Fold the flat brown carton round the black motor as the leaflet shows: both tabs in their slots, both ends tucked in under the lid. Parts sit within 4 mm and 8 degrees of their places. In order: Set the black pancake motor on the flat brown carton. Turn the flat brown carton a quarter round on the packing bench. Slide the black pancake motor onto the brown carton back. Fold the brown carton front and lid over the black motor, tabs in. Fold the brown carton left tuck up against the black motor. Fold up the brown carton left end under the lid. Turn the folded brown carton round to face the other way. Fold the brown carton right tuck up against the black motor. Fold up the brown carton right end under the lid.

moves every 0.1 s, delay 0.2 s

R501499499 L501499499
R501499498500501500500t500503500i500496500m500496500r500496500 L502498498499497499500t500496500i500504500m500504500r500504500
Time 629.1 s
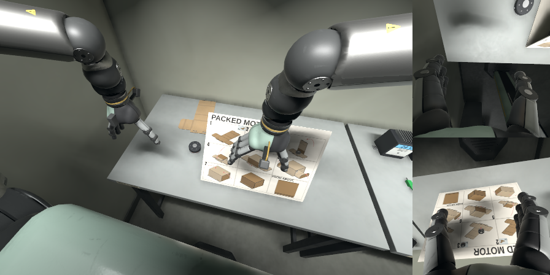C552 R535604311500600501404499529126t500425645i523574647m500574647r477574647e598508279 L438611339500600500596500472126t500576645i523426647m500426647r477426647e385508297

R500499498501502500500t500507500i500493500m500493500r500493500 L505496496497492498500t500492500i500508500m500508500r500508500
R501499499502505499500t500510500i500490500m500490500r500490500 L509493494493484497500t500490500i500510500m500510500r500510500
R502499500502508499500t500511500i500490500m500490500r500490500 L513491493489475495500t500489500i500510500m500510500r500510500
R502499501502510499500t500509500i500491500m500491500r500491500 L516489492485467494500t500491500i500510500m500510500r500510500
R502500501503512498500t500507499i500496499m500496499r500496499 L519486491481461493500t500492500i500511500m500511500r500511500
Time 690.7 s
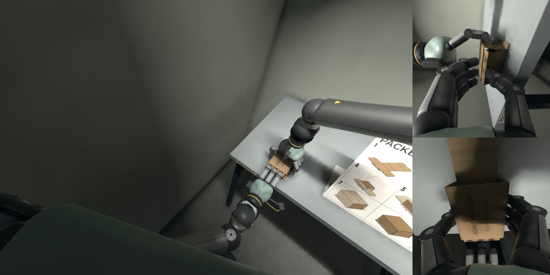C552 R582662344500600501574501433080t500448645i523545647m500545647r477545646e608550286 L568659327567509574494600494011t500516646i523487646m500487646r477487646e448639252

L503494505
L503495505502499498500t500497499
L502495504
hold
hold
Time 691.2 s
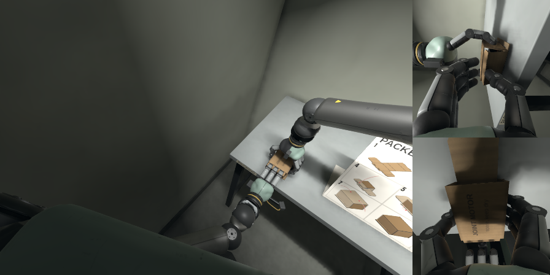C552 R583662344500600501574501432080t500448645i523545647m500545647r477545646e608550286 L569658328566508574495600494011t500515645i523487646m500487646r477487646e449639252

L501496503
R495501496501500499500 L501497502
R495502496 L500498501501500499500
R496502496502499498500 L500499500
R496502496 L499500500
R496502497502500499500 L499500499
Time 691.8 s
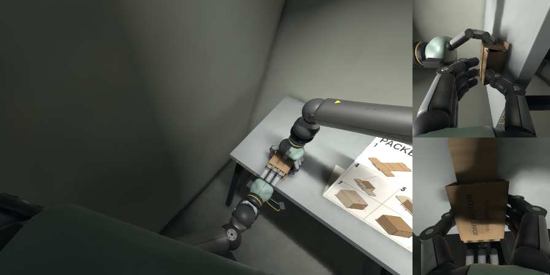C552 R582662344500600501574501432080t500448645i523545647m500545647r477545646e608550286 L568659328566508574495600494011t500516645i523487646m500487646r477487646e449639252

R497502497502500499500 L498500499t500496499
R497502498 L498500498
L498501498t500496499
R497501499 L498501498
Lt500498500
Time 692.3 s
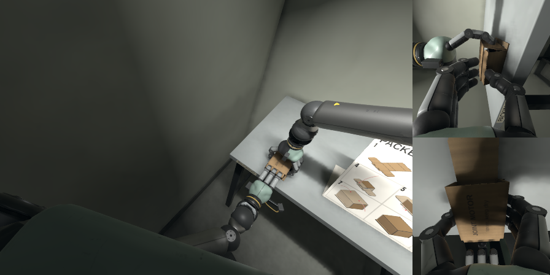C552 R582663344503600504574501433079t500448645i523545647m500545647r477545646e608550286 L568660327566507574495600495010t500515645i523487646m500487646r477487646e449639251

Lt500501500
hold
Lt500502500
hold
R498502499
R498503500
R498505500
R498506500
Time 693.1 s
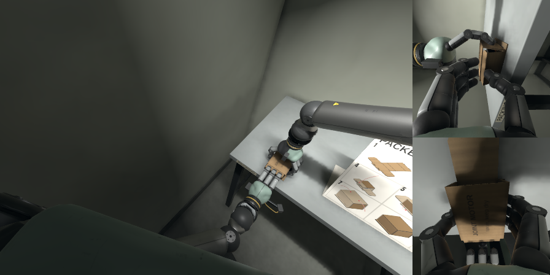C551 R582663344503600504574501433079t500448645i523545647m500545647r477545646e608550286 L568660327566506574496600495010t500514644i523487646m500487646r477487646e449639251

R498506501
R497506501
R497506501
R497506502
Ri500484499m500483499r500483500
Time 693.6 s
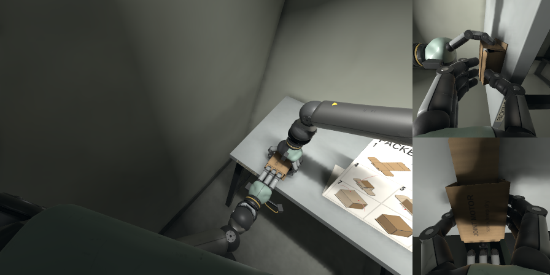C551 R582663344503600504574500433079t500449645i523546646m500546646r477546646e608551287 L568660327566506574496600495010t500514644i523487646m500487646r477487646e449639252

R497506501
hold
hold
L500501500
L500502501
L500502502
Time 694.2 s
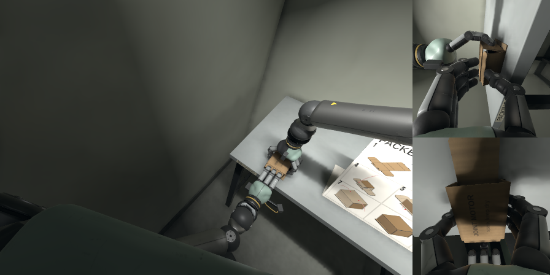C551 R581663345503600504574501433079t500449645i523546647m500546646r477546646e608551287 L568660327566506574496600495010t500514644i523487646m500487646r477487646e449639252

L501502502
L501501502
R497506501 L501499502
R496506501 L501499502
R496506501 L502499503t500501501
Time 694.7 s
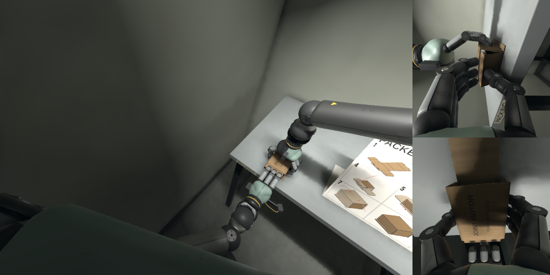C551 R581663345503600504574501433079t500449645i523546647m500546646r477546646e608551287 L568662328566506574496600495010t500514644i523487646m500487646r477487646e450639252

R495506501 L502498502
L503498502
R494506500 L504498502
R494506500
R493506500 L503497502
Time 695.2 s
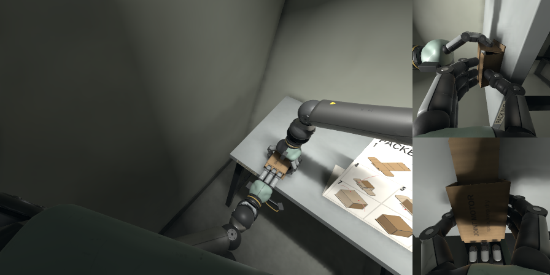C551 R581663346503600504574500433079t500449645i523546647m500546646r477546646e607551288 L569662328566507575495600495010t500515645i523487646m500487646r477487646e451639253

L504497502
hold
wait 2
L501497501
L499497501
L496498501500500499500t500499500
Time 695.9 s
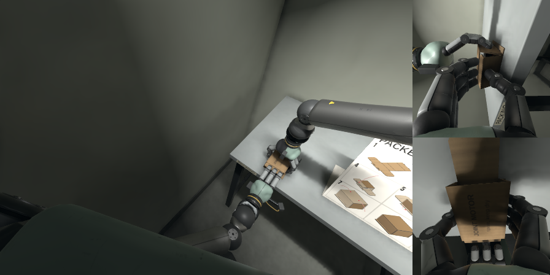C551 R581663346503600504574500433079t500449645i523546647m500546646r477546646e607551288 L569662329566507575495600495011t500516645i523487646m500487646r477487646e451639253

L494499501499500500500
L493499500498500501500t500498500
L494500500497500502500
L497499500494500506500
L500498501490500509500
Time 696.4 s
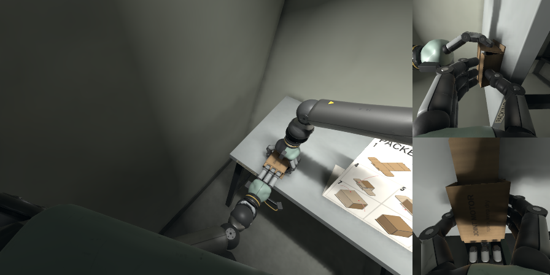C551 R580663346503600504574501433079t500449644i523546647m500546646r477546646e606551288 L567661329566509574494600493011t500516645i523487646m500487646r477487646e449639252

R497506498500500500500 L501498502488500510500t500500499
L501499503488500510500
L500500502490500509500
L500501501493500506500
L500504500496500503500
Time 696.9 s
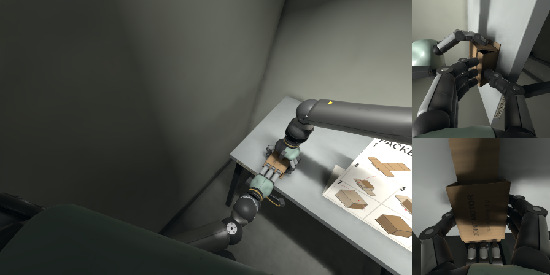C551 R580663346503600504574500433079t500449644i523546647m500546646r477546646e606551288 L567662329563531571479595477010t500515645i523487646m500487646r477487646e450639252

L499504500
L499505499
L499505500
L499505500
hold
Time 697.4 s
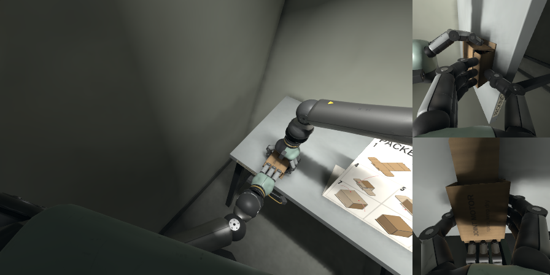C551 R580663346503600504574500433079t500449644i523546647m500546646r477546646e606551288 L568663330561539569474592471011t500515645i523486647m500486647r477486647e452639253

Li500502500m500502500
Lr500503500
Li500503500m500503500
L499501501
L499499502m500504499r500504499
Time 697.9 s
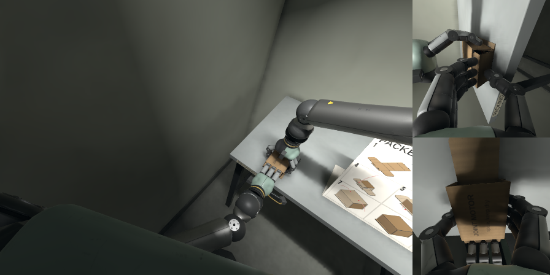C551 R580663346503600504574500433079t500449644i523546647m500546646r477546646e606551288 L567663330561539569474592471012t500515645i523485647m500485647r477485647e452639253

L500498503i500503499
L501498504
L501500504
L500502503
L500504501
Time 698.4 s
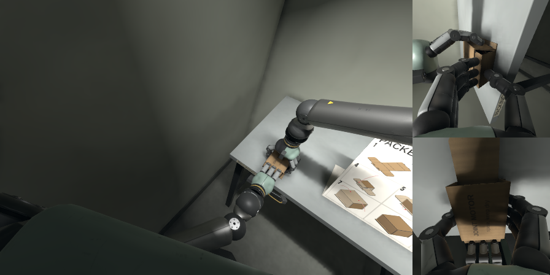C551 R580663346503600504574501433079t500449644i523546647m500546646r477546646e606551288 L568662330561539569474592470009t500515645i523488646m500488646r477488646e452639253

L499506501
L499507501i500500499m500500499r500500499
L498508500i500500499m500501500e498500504
L498509500499500501500i500501500m500501500r500501500
L498508500i500501500m500501500
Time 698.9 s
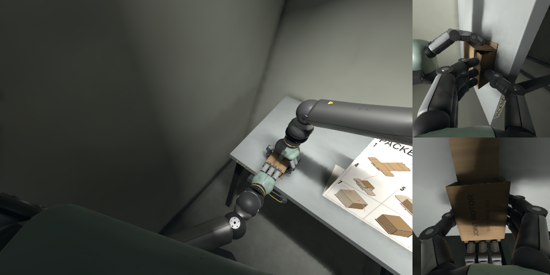C551 R580663346503600504574501433079t500449644i523546647m500546646r477546646e606551288 L568663331561539569474592471010t500515645i523487646m500487646r477487646e452639253

hold
Li500501500m500501500
hold
hold
L499501500501500499500t500500501
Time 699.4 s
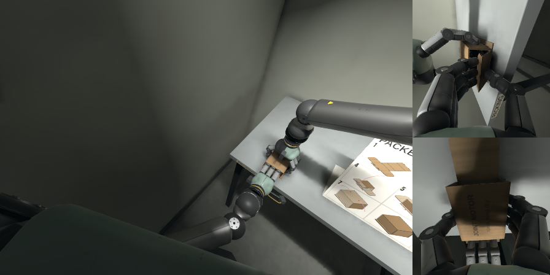C551 R580663346503600504574501433079t500449644i523546647m500546646r477546646e606551288 L568665330561540568474592470011t500515645i523487646m500487646r477487647e452639254

L500501501502500498500
L501500502505500496500
L501499502507500494500
L501499502509500492500
L501499502510500491500
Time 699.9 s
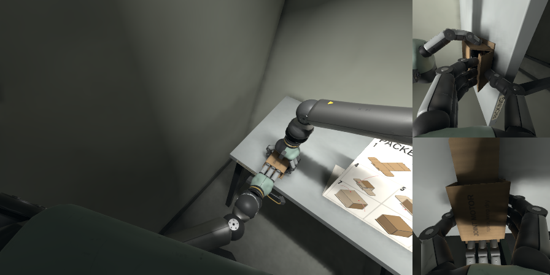C551 R580663346503600504574501433079t500449644i523546647m500546646r477546646e606551288 L568665331563534570477594475012t500515645i523486647m500486647r477486647e451639254

L501499502509500492500i500502500m500502499
L501500502507500494500
L502500503504500496500t500498499m500503499r500503499
L502501503t500497498
L502501503502500498500t500496498i500503499
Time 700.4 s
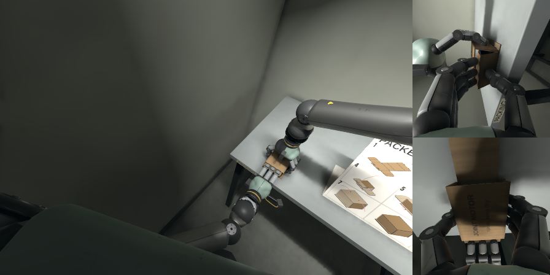C551 R580663346503600504574500433079t500449644i523546647m500546646r477546646e607551288 L568664331565517574488598487014t500517646i523486647m500486647r477486647e450639254

Lr500503498
L502501503501500499500t500494498i500505498m500504499r500505498
L502500503498500501500
L501499502495500504500t500494498r500504499
L501498502493500506500
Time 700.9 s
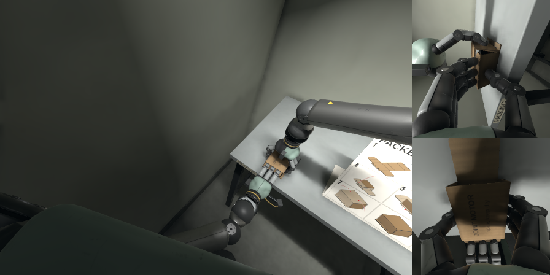C551 R580663346503600504574501433079t500449644i523546647m500546646r477546646e606551288 L568664331566518573488598486012t500516645i523486647m500486647r477486647e450639254

L500498501492500507500
L500498501494500505500
L501499501496500503500
hold
hold
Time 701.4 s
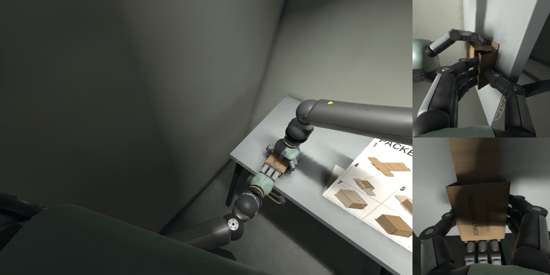C551 R580663346503600504574501433079t500449644i523546647m500546646r477546646e606551288 L568663331563533570478594475010t500515645i523488646m500488646r477487646e451639254

hold
L500499501503500498500t500498499i500501500m500501500r500501500
L500498501506500495500t500499500i500500501m500500501r500500501
L500496500508500493500t500501500i500499500m500499500r500499500
L499493500509500492500
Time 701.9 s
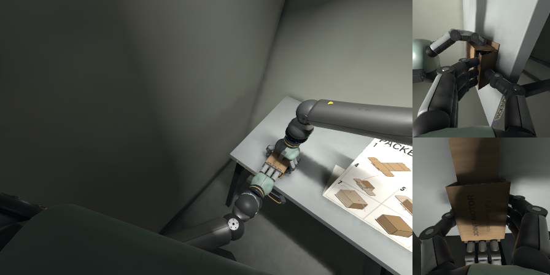C551 R580663346503600504574501433079t500449644i523546647m500546646r477546646e606551288 L568663331563532571479595476010t500516645i523488646m500488646r477488646e451639254

L500492500508500493500
L500493500506500494500
L501494501504500496500t500494499
Lt500492498
Lt500491497
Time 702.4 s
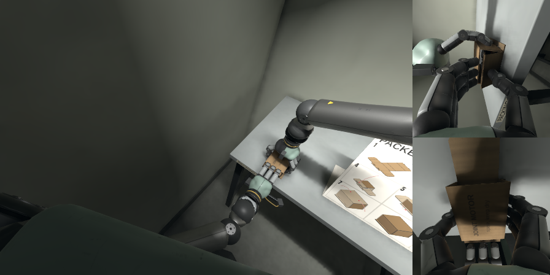C551 R580663346503600504574501433079t500449644i523546647m500546646r477546646e606551288 L568661331566517573489599488017t500522646i523487646m500487646r477487646e449639253

Lt500489497
Lt500488497
L501494501t500487496
L500493501t500486496
L500492500
L500492501t500486495
L501493502
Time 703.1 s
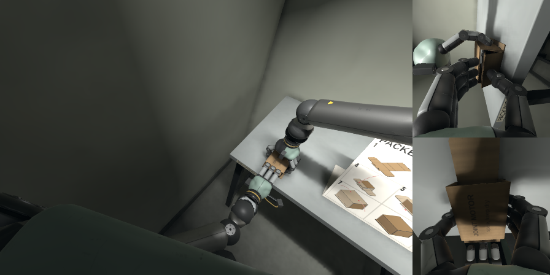C551 R580663346503600504574501433079t500449644i523546647m500546646r477546646e606551288 L567661330566516574489599488014t500519646i523487646m500487646r477487646e449639253

L503494503t500487495
L504494504
L504493505
L504493505
L505493506
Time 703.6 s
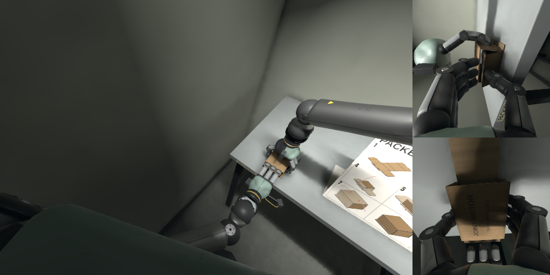C551 R580663346503600504574501433079t500449644i523546647m500546646r477546646e606551288 L568661330566517573488599488010t500515644i523487646m500487646r477487646e449639253

hold
R496506495 L505492505t500491497
hold
Lt500492498
hold
hold
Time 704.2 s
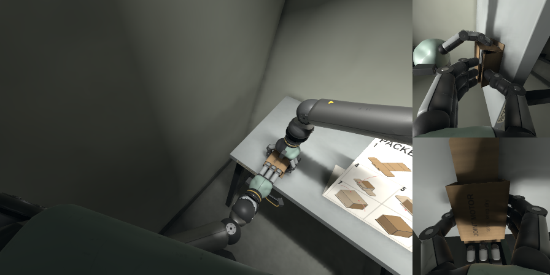C551 R580663347503600505574501433079t500449644i523546647m500546646r477546646e606551288 L568661331566517573488598488010t500515644i523487646m500487646r477487646e449639253

Lt500492498
L503494504
L502494503t500492498
L502495502t500493498
L501495502
L500496501t500493498
L499497500
L498497499
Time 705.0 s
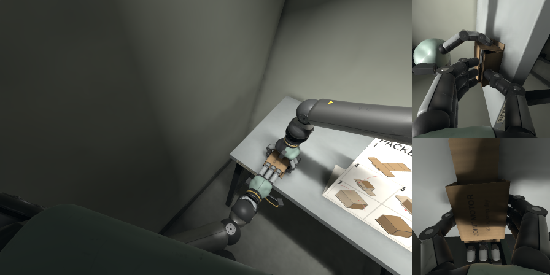C551 R580663347503600505574501433079t500449644i523546647m500546646r477546646e606551288 L568661330566517573489599488010t500515644i523487646m500487646r477487646e449639253

R496504496 L498498499
R497502497 L498499499t500495499
R498501498 Lt500497499
R498499498 L499498499
Lt500499499
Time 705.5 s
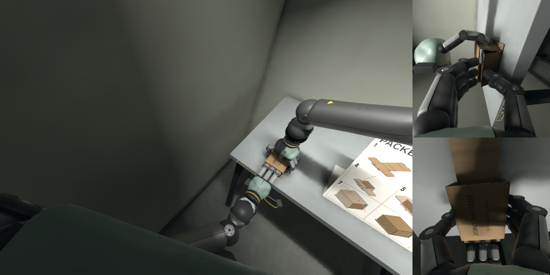C551 R580663346503600504574501433079t500448644i523546647m500546646r477545646e606551288 L567662330566516574489599488007t500512644i523487646m500487646r477487646e448639252

Lt500500499
Lt500501500
Lt500501500
hold
Rt500520499i500488499m500488499r500488499 Lt500501500
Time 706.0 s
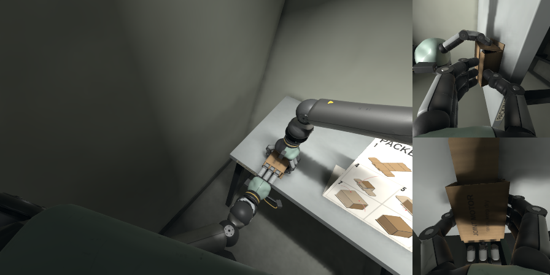C552 R579663346503600504574500433079t500448644i523546647m500545646r477545646e606551287 L567661329566515574490599489008t500513644i523487646m500487646r477487646e448639252

R499499499t500507500i500496500m500496500r500496500 Lt500502501
R499498499t500499500i500501500m500501500r500501500 L499500499
L498500499t500502501
R498498500i500501500m500501500r500501500
Rt500499500i500501500m500501500r500501500 L498500498
Rt500498500i500503500m500503500r500503500
R499499500499500498500t500494500i500508500m500508500r500508500
R499499500496500496500t500495500
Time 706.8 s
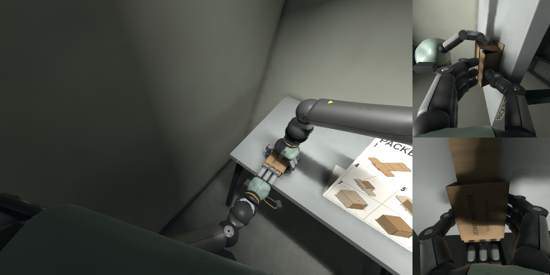C552 R579663346503600504574500433084t500446644i523548647m500548646r477548646e606551287 L566661329566515574490599489010t500515645i523487646m500487646r477487646e447639252

R499499501494500495500t500498500i500505500m500505500
R499499502492500493500r500502500
R499499502491500492500t500502501
R499499502491500492500
R499499501492500492500
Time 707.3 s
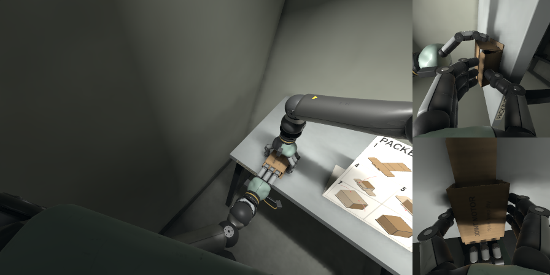C552 R579663346512599494574487434094t500443644i523555647m500555647r477555647e598551293 L566661329566515574490599489011t500515645i523487646m500487646r477487646e447639252

R499499501492500493500
R499499501493500494500
R499498501495500495500
hold
hold
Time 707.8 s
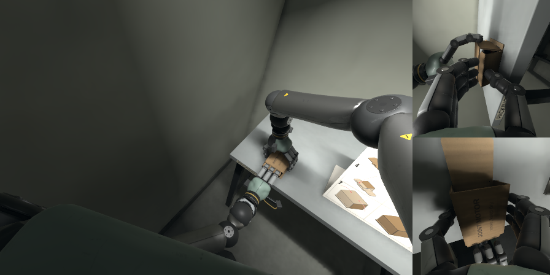C552 R580663347523595479571469437094t500443645i523555647m500555647r477555647e580556300 L566661329566515574490599489011t500516645i523487646m500487646r477487646e448639251

hold
hold
hold
hold
Rt500500499
R500499498
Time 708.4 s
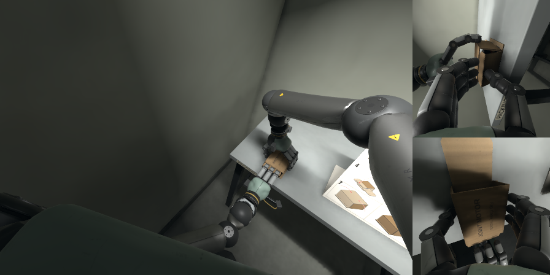C552 R580662347524595478571467437094t500443645i523555647m500555647r477555647e576557301 L566661329566515574490599489011t500516645i523487646m500487646r477487646e448639251

hold
R500499498
Rt500501500
hold
Rt500501501
Ri500497500m500496500r500496500
R499500499i500494500m500495500r500495500
R498500499t500501500i500491500m500495500r500495500
Ri500496500m500499500r500495500
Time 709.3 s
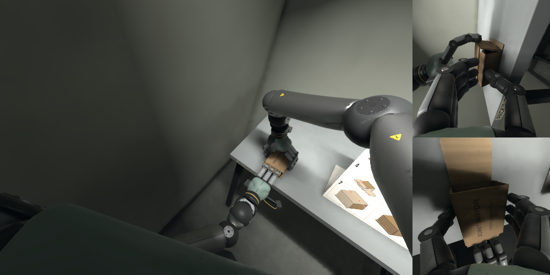C552 R580662347524595478571467437094t500443645i523555647m500554647r477555647e577557301 L566661329566515574490599489011t500516645i523487646m500487646r477487646e448639251

Rt500506500i500499500m500497500r500497500
Rt500519500i500494500m500492500r500492500
Rt500530498i500487500m500485500r500487500
Rt500532498i500484500m500484500r500484500
Rt500532497i500482500m500481500r500482500
Ri500482499r500481499
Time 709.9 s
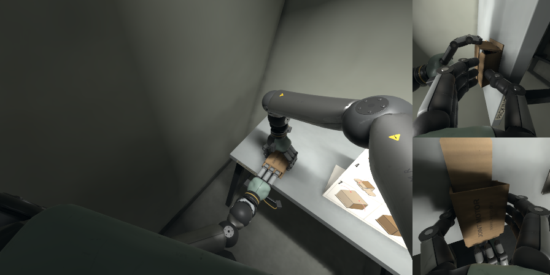C552 R579663347524595478571468437087t500446645i523551647m500551646r477551646e576557301 L566662329566515574490599489011t500516645i523487646m500487646r477487646e448639251

Rt500532496r500482499 Lt500501499
hold
hold
R499501499 L500498501t500500501
R499502499 L500497502t500500501
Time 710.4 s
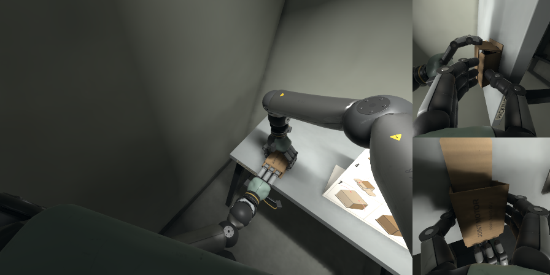C552 R579663347524595479571468437086t500446645i523549647m500549647r477549646e577557301 L566662329566515574490599489011t500516644i523487646m500487646r477487646e448639252

R498503499 L500496502
R498504499 L501496503t500499500
L502497504
R499504499 L502497504
L503497504t500497499
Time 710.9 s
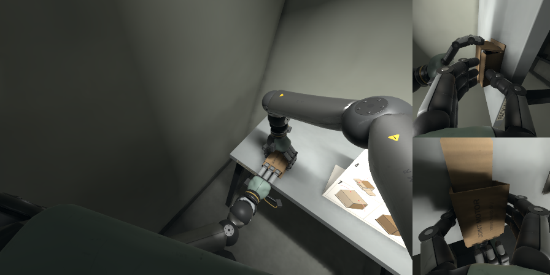C551 R579663348524595479571468437086t500446644i523550646m500550647r477550646e576557301 L567661330566515574490599489013t500517645i523487646m500487646r477487646e448639253

L504497504
L504498505
L504497505
L504497505t500497500
L504496505t500497500
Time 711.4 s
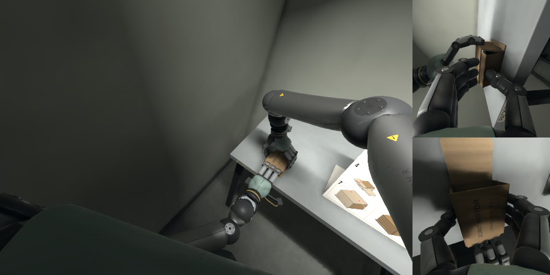C551 R580663349524595479571468437086t500446644i523550646m500550647r477550646e576557301 L567661331566516574489599488012t500517645i523487646m500487646r477487646e449639253

hold
Lt500497500
hold
Lt500498500
L501499500
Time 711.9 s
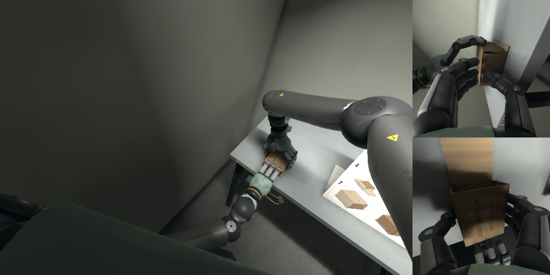C552 R580663348524595479571468437085t500446644i523550646m500550647r477550646e576557301 L568660332566515574490599489010t500515645i523487646m500487646r477487646e450639254

L502499501
L502498502t500499500
L502498502
L502498502
Lt500500499
L501498501
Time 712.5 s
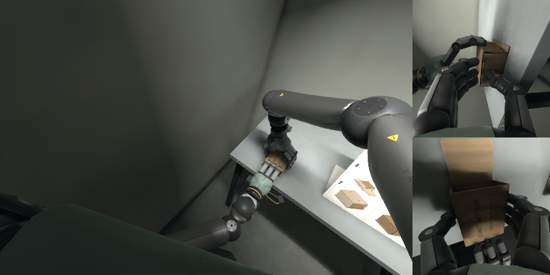C552 R580663348524595479571468437085t500446644i523550646m500550647r477549646e576557301 L569660333566515574490599489010t500514645i523487646m500487646r477487646e450639254

hold
Lt500501500
L500498500
L497498497
L494499493
L487501485501500499500i500499500m500499500r500499500e486501494
L480502478e478501490
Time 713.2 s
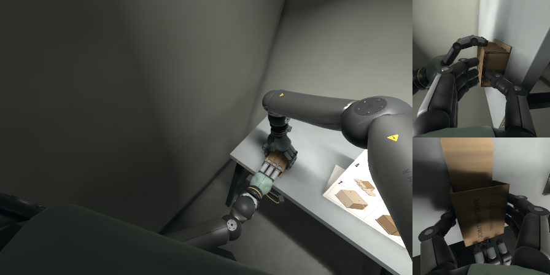C552 R579663348524595479571468437085t500446644i523550646m500550647r477549646e576557301 L569660333566515574490599489011t500516644i523487646m500487646r477487646e450639254

R498503496 L474504473502500498500
R498502496 L471504471504500497500i500499500m500499500
R498500497 L471504471505500496500
R499497498499502499500 L473505472504500496500
R500495498499507499500 L480504478503501497500
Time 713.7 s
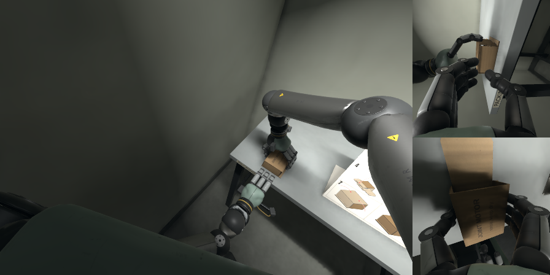C552 R579663348524595479571468437085t500446644i523550646m500550647r477549646e576557301 L558661322566511574493599492012t500516644i523487646m500486646r477486646e438639247

R500494497500513499500 L486502486
R499495496500521500500 L493500494
R499496494500528500500 L498500497
R498497492500534500500e498505499
R498498488500538500500e509499497
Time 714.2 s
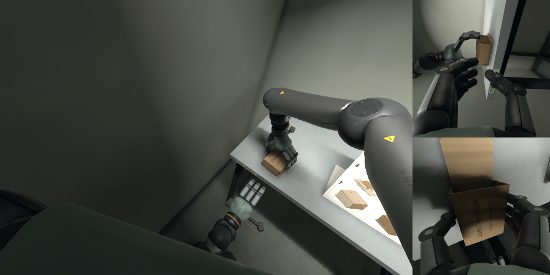C552 R579661347520595474557467424085t500446644i523550646m500549647r477549646e575559301 L549663312567505574497600496013t500516644i523486646m500486646r477486646e429638242

R497497487500539500500e518496495
R497498485500540500500e528496492
R496499486500539500500e533497489
R497499487500539500500e537500485
R497498490501539500500e539499483
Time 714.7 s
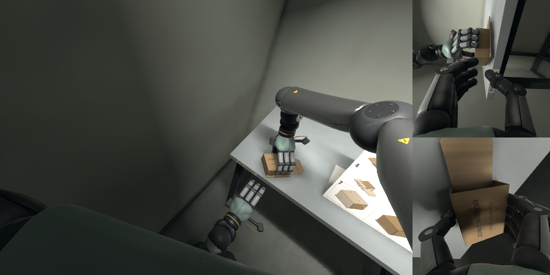C552 R577661341498594467495467406085t500446644i523550646m500549647r477549646e583558299 L548663312567505574497600496013t500516644i523486646m500486646r477486646e429638241

R497498492501539500500e537501480 Le501500502
R497499495500540500500e535507479
R498499498500540500500
R500498502500539500500
R500499503500539500500
